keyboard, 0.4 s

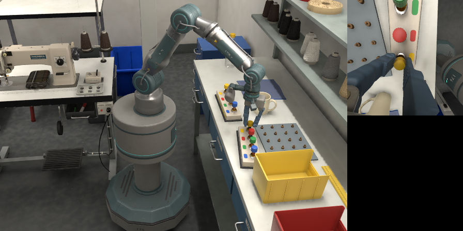R 335 946 1335, -1 100 0, -94 -1 33, 24. Camera 1025, 0 56 83, 100 0 0

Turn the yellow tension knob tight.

> d8 w7 e50 x10
